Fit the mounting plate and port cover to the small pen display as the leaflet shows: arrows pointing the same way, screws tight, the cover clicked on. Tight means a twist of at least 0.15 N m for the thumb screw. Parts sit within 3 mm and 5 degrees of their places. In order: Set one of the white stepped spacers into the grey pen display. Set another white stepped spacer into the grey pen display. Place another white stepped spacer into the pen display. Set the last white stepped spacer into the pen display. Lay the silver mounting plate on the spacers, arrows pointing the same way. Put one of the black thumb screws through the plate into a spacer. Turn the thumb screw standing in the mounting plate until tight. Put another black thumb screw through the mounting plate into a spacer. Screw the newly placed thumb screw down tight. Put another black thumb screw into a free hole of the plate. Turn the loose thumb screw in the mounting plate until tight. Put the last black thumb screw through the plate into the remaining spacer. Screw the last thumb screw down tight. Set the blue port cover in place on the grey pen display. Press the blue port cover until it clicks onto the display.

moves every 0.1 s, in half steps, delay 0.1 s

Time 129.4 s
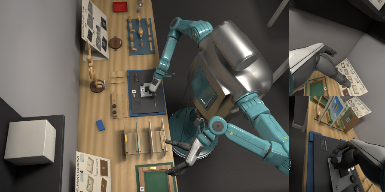C563 R525885448500600501440501420001t502535624i529557624m506545568e564815532 L528747307413549505500489599096t515512623i521394624m504394625e635728301

Ri494491497
Rt512508498i494491496m500500501
Rt512510497i493491495
Rt513511496i494490495
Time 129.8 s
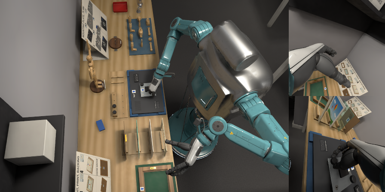C563 R525885448500600501440501420005t505532625i526559625m506545569e564815532 L528747307413549505500489599096t515512623i521394624m504394625e635728301

Ri494489495
Rt512513495i495488495
Rt510515495
Rt509515495i499487496
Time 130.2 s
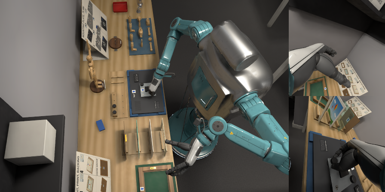C563 R525885448500600501440501420010t513529624i517563625m506545569e564815532 L528747307413549505500489599096t515512623i521394624m504394625e635728301

Rt503499500i498501500
Rt502496500i498504500
Rt501496500i499505500
Rt496497500i504503500
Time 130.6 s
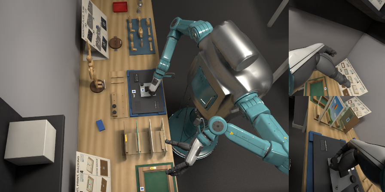C563 R525885448500600501440501420014t517526624i515566625m506545569e564815532 L528747307413549505500489599096t515512623i521394624m504394625e635728301

Rt489501500i510500500
Rt484505500i514495500
Rt486508500i513493500
Rt494509499i505492499
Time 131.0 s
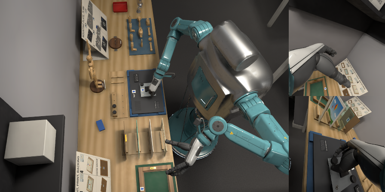C563 R525885448500600501440501420012t504527625i527565625m506545569e564815532 L528747307413549505500489599096t515512623i521394624m504394625e635728301

Rt504512499i497489498
Rt511514498i493486496
Rt513509499
Ri495491497
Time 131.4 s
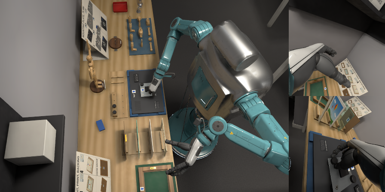C563 R525885448500600501440501420001t502535624i529557625m506545569e564815532 L528747307413549505500489599096t515512623i521394624m504394625e635728301

Rt512508498i494491496
Rt512509498i493491496
Rt512510497i493490495
Rt512511496i494490495
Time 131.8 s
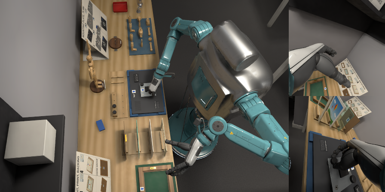C563 R525885448500600501440501420005t506532625i525560625m506545569e564815532 L528747307413549505500489599096t515512623i521394624m504394625e635728301

Rt512513495i494489495
Rt511514495
hold
Rt504500500i498501500
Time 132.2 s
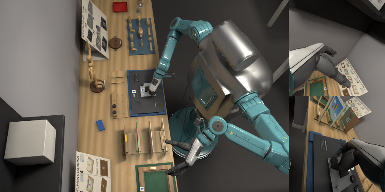C563 R525885448500600501440501420010t514529624i517563625m506545569e564815532 L528747307413549505500489599096t515512623i521394624m504394625e635728301

Rt502497500i498503500
Rt502495500i498505500
Rt499497500i501503500
Rt492499500i508501500
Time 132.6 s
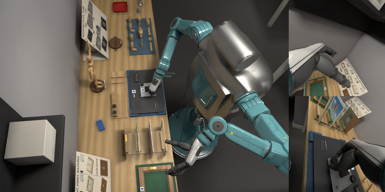C563 R525885448500600501440501420015t517526624i515567625m506545569e564815532 L528747307413549505500489599096t515512623i521394624m504394625e635728301

Rt485504500i513497500
Rt484507500i514493500
Rt490508500i508492500
Rt500510499i500490498
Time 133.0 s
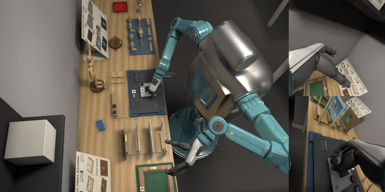C563 R525885448500600501440501420010t501529625i530563625m506545569e564815532 L528747307413549505500489599096t515512623i521394624m504394625e635728301

Rt509513498i494487496
Rt512514498i493487496
Rt512508499i494491497
R500500500t512508499
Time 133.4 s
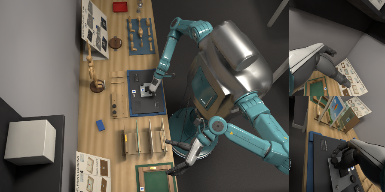C563 R525885448500600501440501420001t502535624i528557625m506545569e564815532 L528747307413549505500489599096t515512623i521394624m504394625e635728301

Rt512508498i494491496
Rt513510497i494490496
Rt513511496i494490495
Rt513512496i494489495
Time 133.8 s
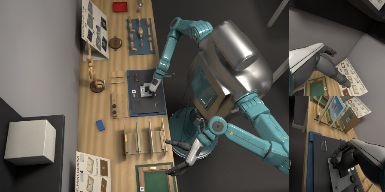C563 R525885448500600501440501420006t506531625i524560625m506545569e564815532 L528747307413549505500489599096t515512623i521394624m504394625e635728301

Rt512514495i495488495
Rt511515495
Ri499486496
Rt503499499i498502500
